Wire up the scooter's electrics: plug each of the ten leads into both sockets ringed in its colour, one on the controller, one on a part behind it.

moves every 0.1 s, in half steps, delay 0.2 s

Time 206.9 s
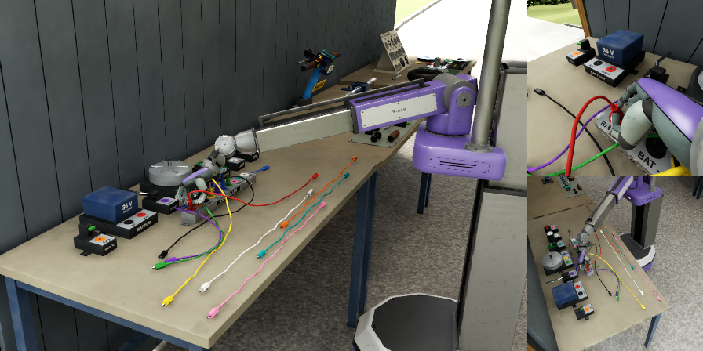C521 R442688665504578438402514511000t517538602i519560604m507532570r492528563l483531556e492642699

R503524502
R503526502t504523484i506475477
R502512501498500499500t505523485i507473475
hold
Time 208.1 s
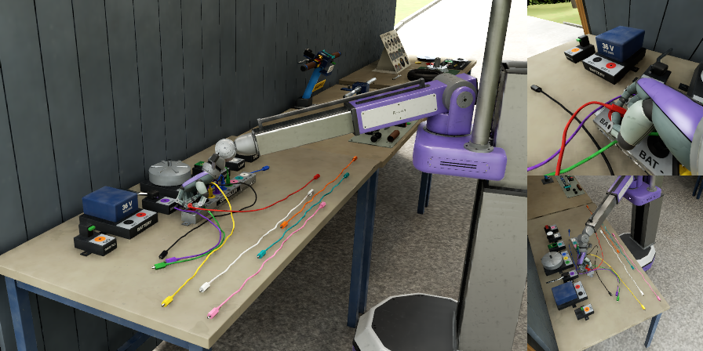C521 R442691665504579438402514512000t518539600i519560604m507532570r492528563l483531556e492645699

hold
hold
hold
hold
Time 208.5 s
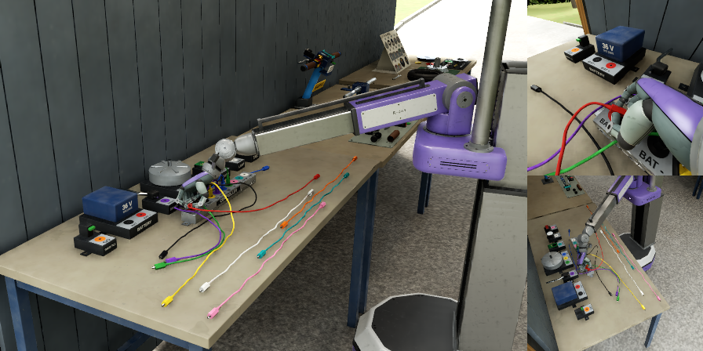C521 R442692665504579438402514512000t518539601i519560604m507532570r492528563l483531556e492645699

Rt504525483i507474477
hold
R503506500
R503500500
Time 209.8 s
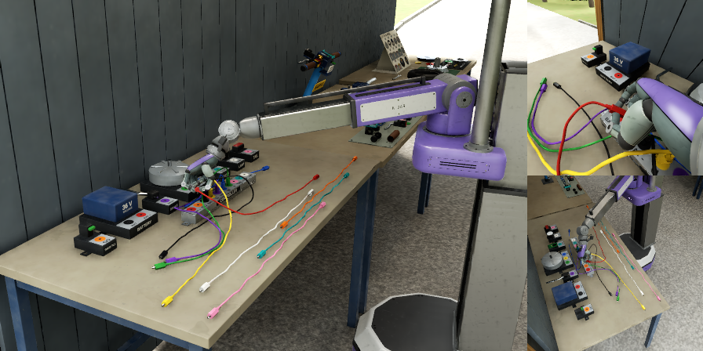C521 R450676666511584447401510495000t518538602i518560605m507532569r492528562l482531555e497630701

R595500505521428516500t503521486i506476480
R596514506519426515500t504524484i506475477
R594530506516426512500t504525482i506474475
R595542505511426509500i507474475m500501500r500501500
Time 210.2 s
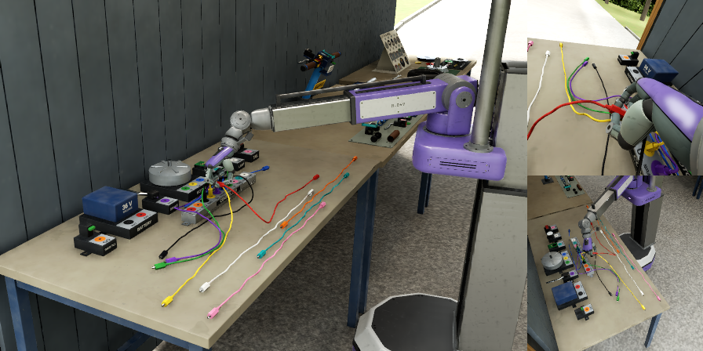C521 R469674668519593469413502450000t517538602i519560605m507532569r492528563l483531556e506625703

R592554505505426504500
R583560503500432500500
R568568504499446502500
R549568502498462506500
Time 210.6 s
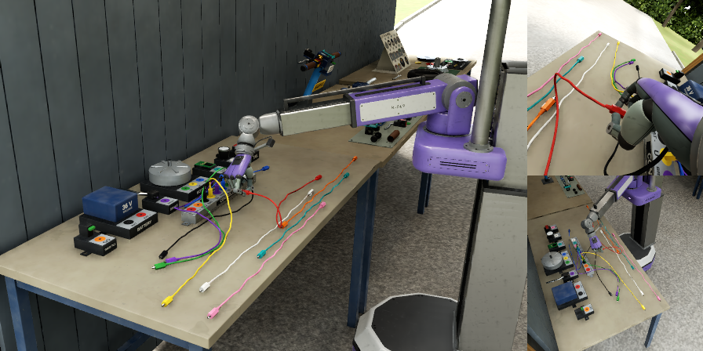C521 R488682670523597489450502414000t517538602i519560605m507532569r492529563l483531556e512630704

R529566502498478503500
R514556501499488502500i507474476
R506538502t504522485i506476479
R503520502t503518489i505479483m500500499r499500498l501500499
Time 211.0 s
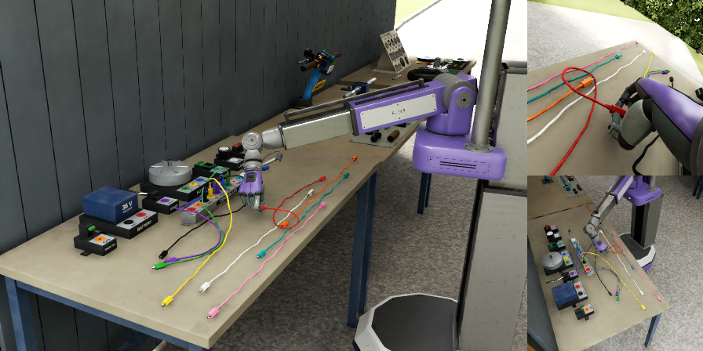C521 R498696670522597494477499403000t517539602i519560605m507533570r492529563l483531556e514642704

Rt503515492i504483488m500499499r499499498
hold
Rt503518489i504480486l501500501
Rt503521486i505478484m500501501r500501500
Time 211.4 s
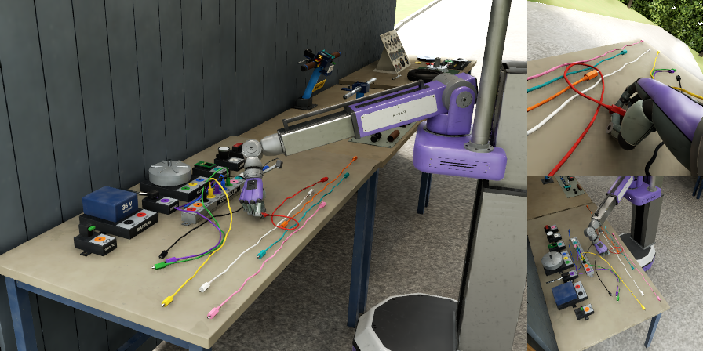C521 R499701670522597494480499402000t517538602i519559604m507532569r492529563l483531555e514646704

Rt502515491i503485490l500500501
Rt500504498i500496498m500500499r500500499l500500499
Rt500499500i499501500m500499499r500499499l500500499
hold
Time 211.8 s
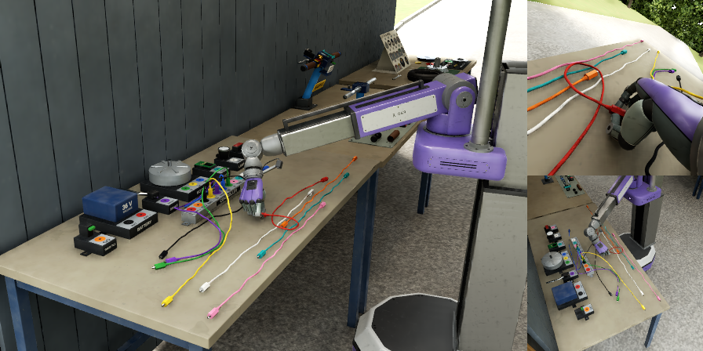C521 R499701670522597494480499402000t517538602i519559604m507532569r492529563l483531555e514646704

Rt500498501i500500501
Rt500498501i500501501
Rt500495503i499504502
Rt500493502i499506502m500501507r499501505l500501504
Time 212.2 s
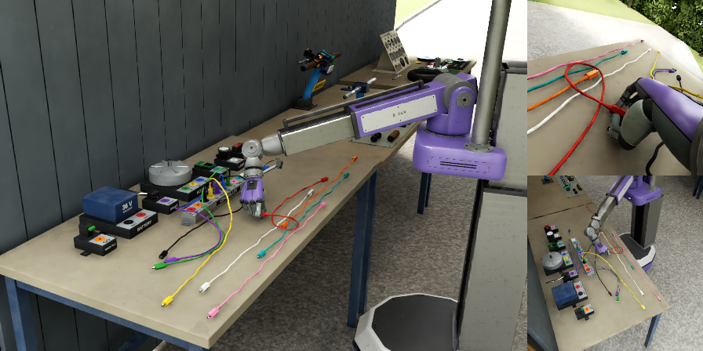C521 R499701671522597495480499402000t517536602i519561603m507532568r492528562l482531555e514646704

Rt500493503i498507503m500502509r499501506l501499508
Rt501493503i499507503r499502511l500501511
Rt500494503m499503510l500500506
R502506501501502506500t500494503i499506504r500501503l500502508
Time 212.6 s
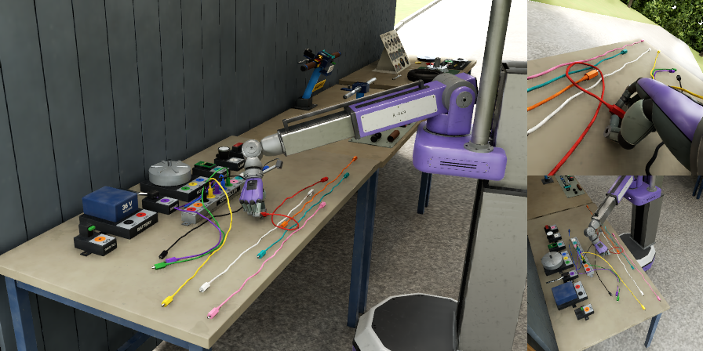C521 R499701671522597495480499402000t517532602i518563603m507532574r492529566l482531558e514646704

R502504501503502512500t500494503m499502508r500502505
R503502502505500524500t500500501i500500501m500501504r500501503
R504502501506500532500t500505499i500495498m500500498r500500498l501500500
R504500501507502543500t500509497i501491496m501498496r500499496l501499496
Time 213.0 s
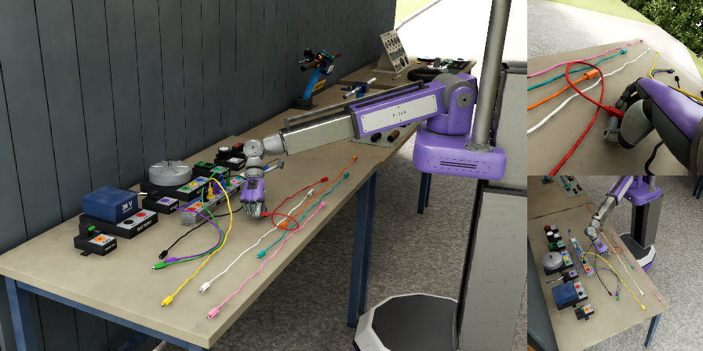C521 R499701670518598495479499402005t518529603i518565604m506535584r492531575l482531568e516646704

R506498499510502553500m500498496r500499496l502499496
R506496499509500557500t500503500i500497500m500498496r500499496l502500496
R506496499509500557500t499498502i499503503m500499496r500499496l501500496
R506498499511502559500r500499496l500500498
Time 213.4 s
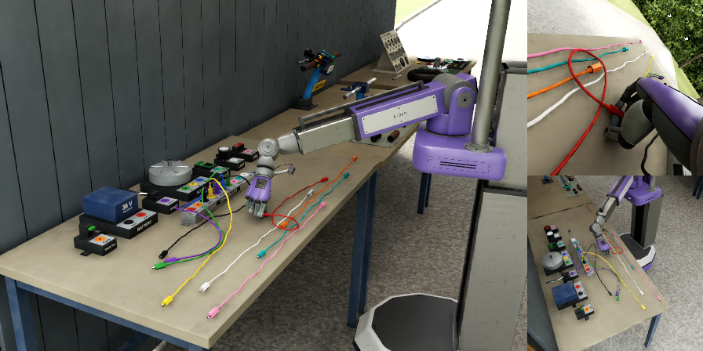C521 R498701671489599500479498402000t518534602i519559602m507534582r492530574l483531565e530644702

R506500499509502560500t500498501m500501500r500500499l500500502
R506504499511500559500m500502503r500501502l500501505
R504506501509500555500t501498501i500504501m500502504r500501503l500501505
R504510501507502546500
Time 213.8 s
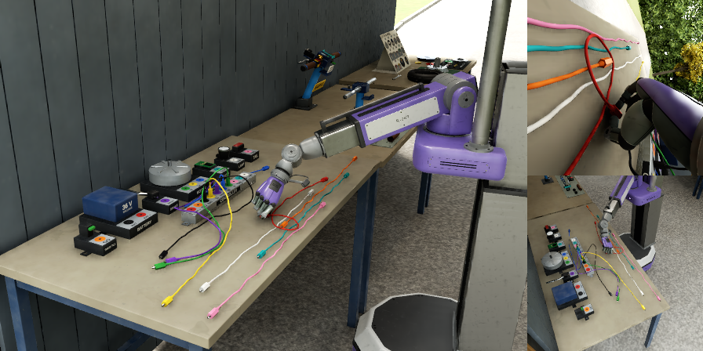C521 R498700670450586505480495402000t517532603i518561604m507533579r492529571l483531562e548647700

R503512502506502538500m500501503r500500501l500501503
R502512501506502525500
R499512502503500515500
R499512502
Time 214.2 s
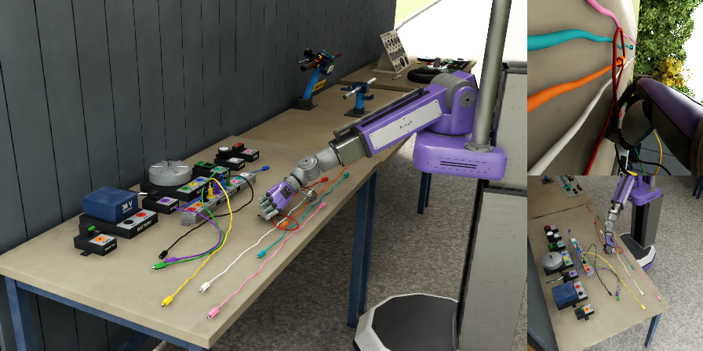C521 R498699670424564510482493402001t516533602i518563604m507535583r492531575l483532567e560655699

hold
hold
Rt502501501i500496500
Rt502504500i501493498m500499499r500500498l501500500
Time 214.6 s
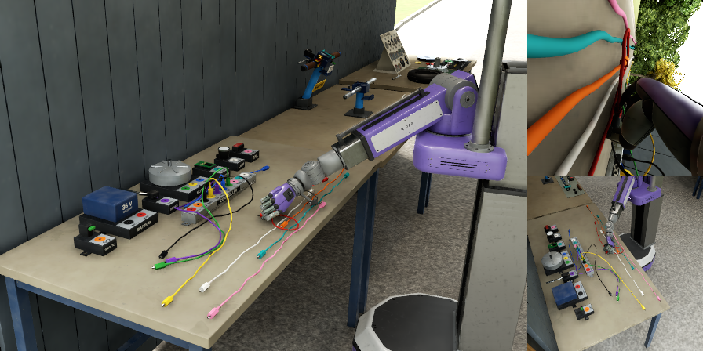C521 R498699670420559510482493402002t515533602i518564604m507535584r492531576l482532567e562657699

Rt503506499i502491497m500498496r500499496l501499496
Rt503506499i502491497m500498496
Rm500498496r500499496l501499496
R498510503m500499496r500499496l501500496
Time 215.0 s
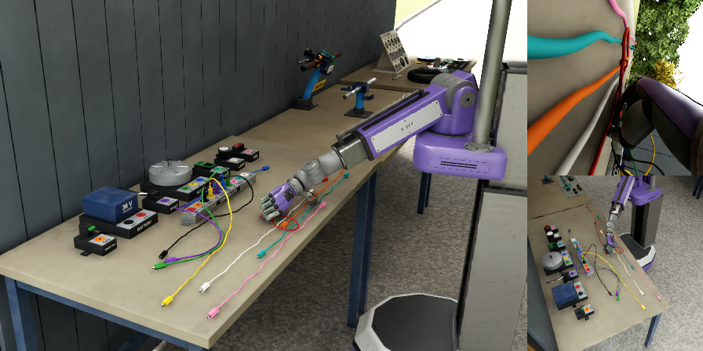C521 R498699670420559510482493402000t516536602i518563604m507534581r492530573l483531565e562657699

Rt502503499m500499496r500499496l501500496
Rm500499496r500499496l501500497
R499506504m500499496r500499496l500500497
R499496504
R499484504t502503499i502491497m500500497r500500497
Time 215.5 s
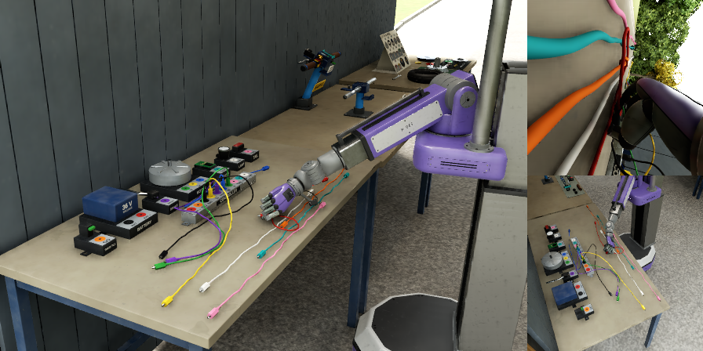C521 R498699670420559510482493402000t516537602i518563604m507532576r492529568l484531560e562657698

R502474504t501504499m500500497r500500497
R503474502t500503499i500496498
R503484502t500502499i500497499m500501500r499501498l501500501
R502492501m500501502r499501500l501500502
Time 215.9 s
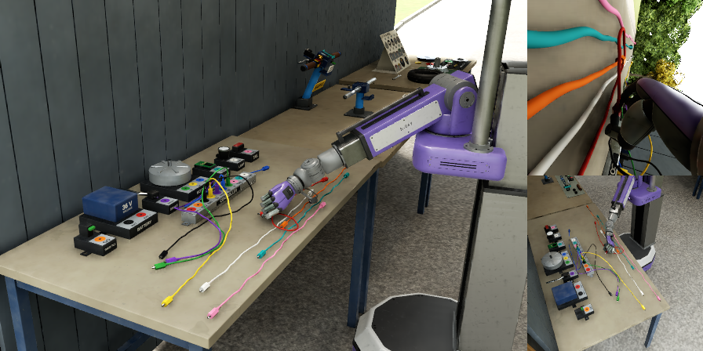C521 R498697671420559510482493402000t518536603i519560604m507532572r492528565l483531557e562654699

Rm500501503r499501501l501500503
hold
hold
hold
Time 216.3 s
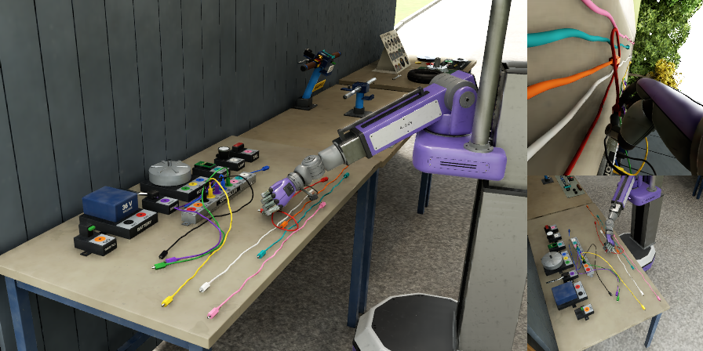C521 R498695671420559510482493402000t518536603i519561605m507533573r492529566l483531558e563653699

R500500500
R500502500m500500501r500501500l500500502
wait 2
R500506503
R500512503
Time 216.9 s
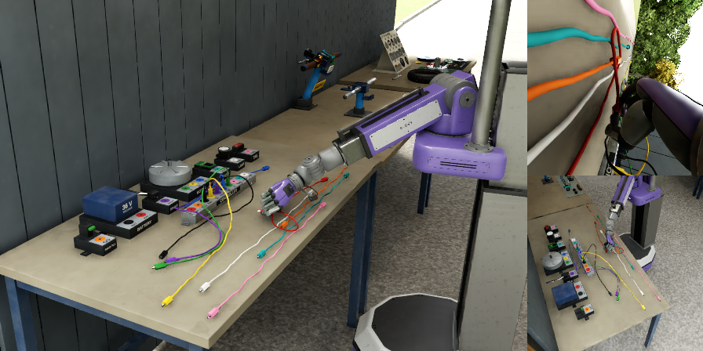C521 R498695671420559510482493402000t518536603i519561605m507533574r492530568l483531560e563653699

R502516501
R502516501
R502510501
hold
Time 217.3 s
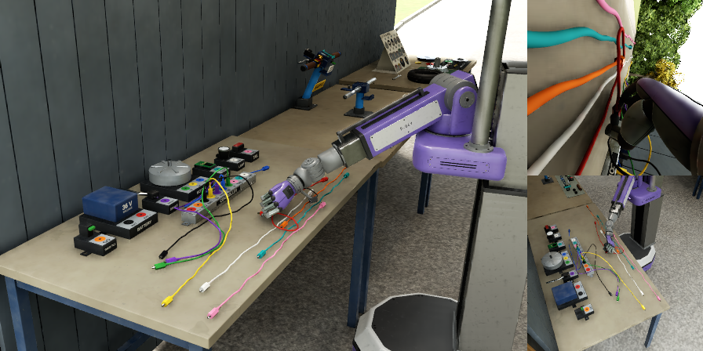C521 R498697671420559510482493402000t518536603i519561605m507533575r492530568l483531560e562655699

R502500501
hold
Rt500501499i500497498r500500499
Rt500501500i500499500
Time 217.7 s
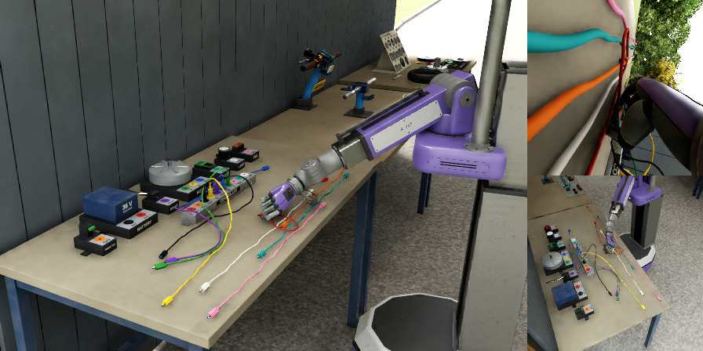C521 R498699671420559510482493402000t517536603i519561605m507533575r492530568l483531560e562656699

R500502500t500499500i500501500r499500500l500500499
Rr499500500l500500499
R502502501t500498500i500501500r501500500l500500501
R504502501i500501500r501500500l500500501
R508502499t501496501i500504501
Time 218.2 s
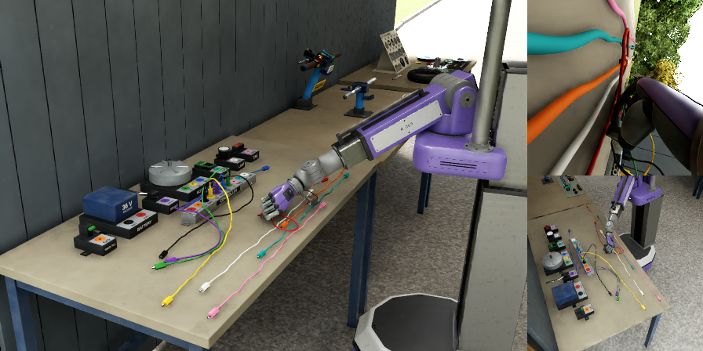C521 R498699671420559510482493402000t517535603i519562605m507533575r491530568l482531559e562657699

R508504499t501495501i500505501
R507506500
Rt502496500i500504501
Rt503497501
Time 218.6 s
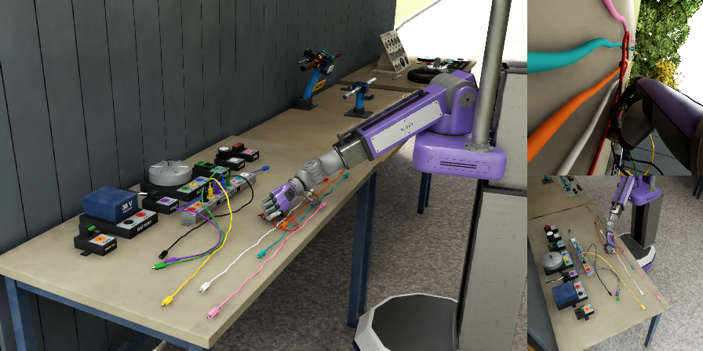C521 R499699670420559510482493402002t516532603i518565605m507533575r492530568l482531560e563657699

hold
Ri500499500m499503512r499501510l500502510
Rt502502501i500496499m499503510r499501508l500501509
Rt503505500i501493497m500501503r499500501l501501503
